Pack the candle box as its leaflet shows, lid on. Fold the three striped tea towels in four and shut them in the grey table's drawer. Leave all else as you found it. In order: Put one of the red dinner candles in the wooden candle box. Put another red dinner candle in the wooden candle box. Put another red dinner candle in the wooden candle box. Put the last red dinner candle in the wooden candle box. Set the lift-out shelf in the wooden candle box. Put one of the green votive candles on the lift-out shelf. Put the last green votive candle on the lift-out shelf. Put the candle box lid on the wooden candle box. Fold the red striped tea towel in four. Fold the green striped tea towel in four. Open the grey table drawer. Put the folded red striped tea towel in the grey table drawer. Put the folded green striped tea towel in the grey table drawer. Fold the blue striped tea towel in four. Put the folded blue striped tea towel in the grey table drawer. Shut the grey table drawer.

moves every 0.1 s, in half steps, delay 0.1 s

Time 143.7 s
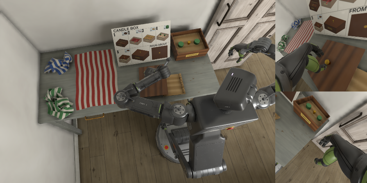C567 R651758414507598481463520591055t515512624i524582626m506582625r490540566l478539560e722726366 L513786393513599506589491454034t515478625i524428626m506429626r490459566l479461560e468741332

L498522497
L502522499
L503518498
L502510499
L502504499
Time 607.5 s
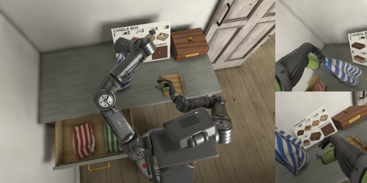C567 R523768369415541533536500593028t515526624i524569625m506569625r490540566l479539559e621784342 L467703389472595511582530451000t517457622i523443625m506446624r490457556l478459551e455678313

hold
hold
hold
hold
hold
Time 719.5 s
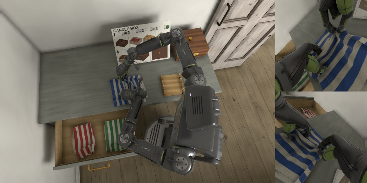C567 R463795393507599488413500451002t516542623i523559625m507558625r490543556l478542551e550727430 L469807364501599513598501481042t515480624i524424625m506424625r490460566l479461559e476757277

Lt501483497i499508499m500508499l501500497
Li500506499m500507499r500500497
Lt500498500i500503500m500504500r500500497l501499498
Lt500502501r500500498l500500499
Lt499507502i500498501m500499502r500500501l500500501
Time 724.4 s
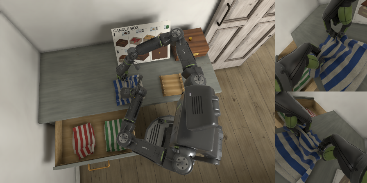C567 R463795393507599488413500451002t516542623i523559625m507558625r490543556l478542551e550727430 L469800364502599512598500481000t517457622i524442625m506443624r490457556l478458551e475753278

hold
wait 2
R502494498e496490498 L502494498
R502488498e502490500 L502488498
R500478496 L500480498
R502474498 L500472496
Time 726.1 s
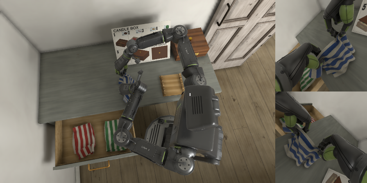C567 R463774393507599488413500451002t516542623i523559625m507558625r490543556l478542551e553720430 L469779363502599513598500481000t517457622i524442625m506443624r490457556l478458551e472734278

R502460498 L502460498e502456504
R500462498 L500462496e502464504
R500466498 L500466496e502470500
R502470498 L502470496e502474500
R502476498 L502478498e504472504
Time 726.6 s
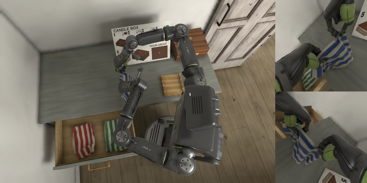C567 R463764393507599488413500451002t516542623i523559625m507558625r490543556l478542551e553717430 L469770363502599513598500481000t517457622i524442625m506443624r490457556l478458551e472724278

R502484498 L502486498e504478504
Le502490502
hold
hold
hold
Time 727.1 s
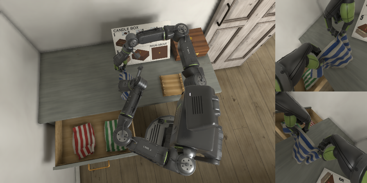C567 R463762394507599488413500451002t516542623i523559625m507558625r490543556l478542551e553717430 L469767363502599513598500481000t517457622i524442625m506443624r490457556l478458551e473721278

hold
hold
hold
hold
hold
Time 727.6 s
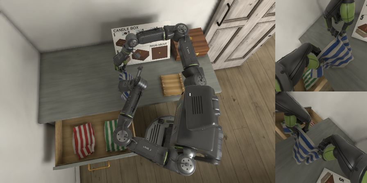C567 R463762394507599488413500451002t516542623i523559625m507558625r490543556l478542551e553717430 L469768363502599513598500481000t517457622i524442625m506443624r490457556l478458551e473721278

hold
hold
hold
hold
hold
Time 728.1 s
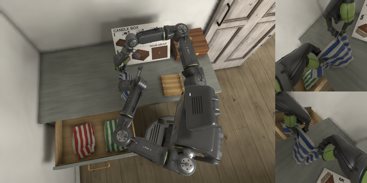C567 R463762394507599488413500451002t516542623i523559625m507558625r490543556l478542551e553717430 L469768363502599513598500481000t517457622i524442625m506443624r490457556l478458551e473721278

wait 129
R502496492 L500496492500500498500
R501496484 L499496484500500496500
R499496472500500502500 L499496472498500492500
R498496462 L496496462498498488500
R498496454498500504500 L494496454497498484500
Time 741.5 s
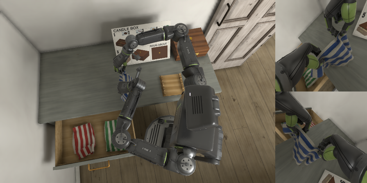C567 R463762388506599488413499451002t516542623i523559625m507558625r490543556l478542551e552716430 L469767358508599511598494482000t517457622i524442625m506443624r490457556l478458551e471722273

R496494450 L494494450497500482500
R498494448500502504500e486486493 L494494448497500484500
R498494446500502504500e484482491 L494496448495500484500
R498494446498500504500 L494496448495500482500
R498496448 L494496448497500482500
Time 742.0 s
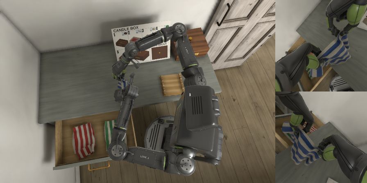C567 R461761374502599487413495451002t516542623i523559625m507558625r490543556l478542551e548713428 L467767344524597508596478483000t517457622i524442625m506443624r490457556l478458551e467724260

R498496448498502502500 L494496448497498482500
R498496448498502504500 L494496448495498482500e496500458
R498496448 L494496448495500482500
R498496448498502504500e475482485 L496496448497500484500
R498498448e475478483 L496500448498498488500
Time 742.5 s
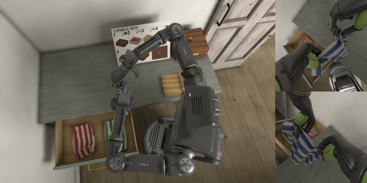C567 R460760361499599486412492453002t516542623i523559625m507558625r490543556l478542551e542710425 L466766330540592506591462485000t517457622i524442625m506444624r490457556l478458551e466726248

R500500446502502502500 L496500446496498494500
R498502448502504502500 L498502446496498498500
R498502448502506504500 L498502448
R500502448 L498504448498498498500
R500502446502504502500 L498504448496498498500
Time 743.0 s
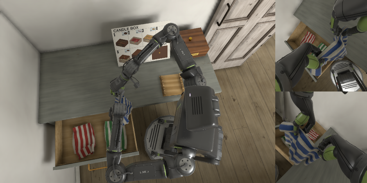C567 R459762346497599487411491455002t516542623i523559625m507558625r490543556l478542551e534704419 L465767316542590504590458488000t516457622i524442625m506444624r490457556l478458551e467727235

R498504448504506502500 L498504448496498500500
R498504448504504502500e464476463 L498502448498498500500
R500502448502504502500 L498502448498498498500
R500502448502504504500 L500504448496498498500
R500504448502504504500 L500504450496496500500
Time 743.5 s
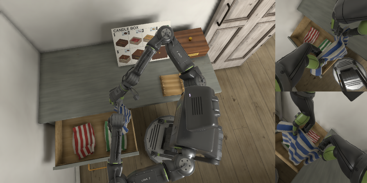C567 R458763332494599490409491459002t516542623i523559625m507558625r490543556l478542551e525699409 L464769302543590503590457491000t516457622i524442625m506444624r490457556l478458551e470729223

R500504450502504502500 L498504450
R498504452502506502500 L498504452498498498500
R498506454502506502500e468490457 L498508454496498498500
R500514460504504502500 L500514460496498500500
R501520470 L501520470498498500500
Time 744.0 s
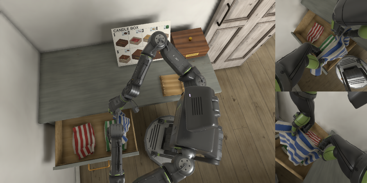C567 R457766319493599493408490463002t516542623i523559625m507558625r490543556l478542551e515697398 L463771289543590501590457494000t516457622i524442625m506444624r490457556l478458551e475731212

R503530480500502502500 L501530480e511508478
R504538490 L502538490
R504544496 L502542496
R502546500 L504546500
R504550502e482532497 L504548502
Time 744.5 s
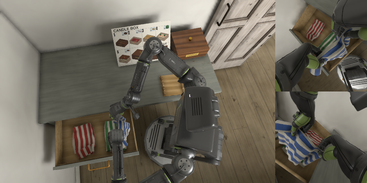C567 R457777316492599493407490464002t516542623i523559625m507558625r490543556l478542551e510704395 L463783285544590501590456495000t516457622i524442625m506444624r490457556l478458551e477735208

R504550502e484530497 L504548502
R504548502 L504548500
R504548502 L504548500
R502542502 L502542502
R502536502 L502536502
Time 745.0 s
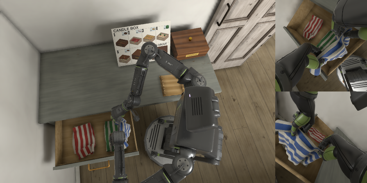C567 R457791316492599493407490464002t516542623i523559625m507558625r490543556l478542551e506714395 L463796285544590501590456495000t516457622i524442625m506444624r490457556l478458551e478741208

R504526502 L502526500
R504514502 L502514502
R502504502 L504504502
L504500500
L502498500
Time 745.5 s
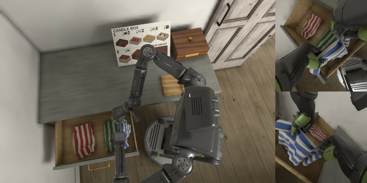C567 R458795316492599493407490464002t516542623i523559625m507558625r490543556l478542551e505717395 L463801285544590501590457495000t516457622i524442625m506444624r490457556l478458551e478744208

hold
hold
hold
R502498502 L502498502
R502498504 L504498504
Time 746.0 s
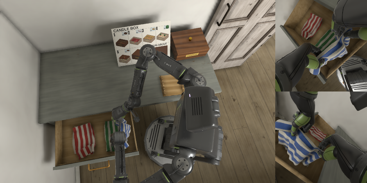C567 R458795316492599493407490464002t516542623i523559625m507558625r490543556l478542551e505717395 L463801286544590501590457495000t516457622i524442625m506444624r490457556l478458551e478744208

hold
hold
hold
hold
hold
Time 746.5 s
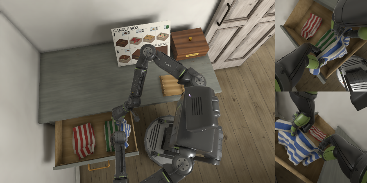C567 R458795316492599493407490464002t516542623i523559625m507558625r490543556l478542551e505717396 L463801286544590501590457495000t516457622i524442625m506444624r490457556l478458551e478744208

hold
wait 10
R502502502 L500500500
R500508502 L500506500
R498518500 L498516500
R496526498e492518492 L496522500
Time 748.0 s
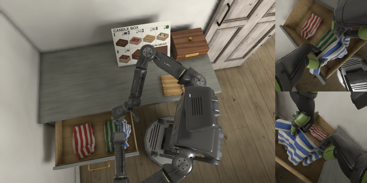C567 R457797316492599493407490464002t516542623i523559625m507558625r490543556l478542551e505719395 L463803286544590501590457495000t516457622i524442625m506444624r490457556l478458551e478745208

R492532500e492520492 L494528500
R490536500 L494532500
R488538499 L492534498
R484536497 L490532498
R482534497 L488532499
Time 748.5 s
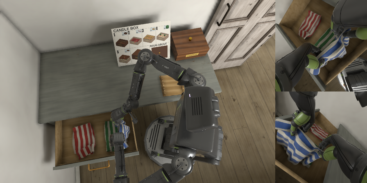C567 R453808315492599493407490464002t516542623i523559625m507558625r490543556l478542551e502727393 L460812285544590501590456495000t516457622i524442625m506444624r490457556l478458551e478749209

R478530497 L484528499
R474528497 L480526497
R472526497e487514479 L478526495
R472524495 L478524495
R472524495 L476522495
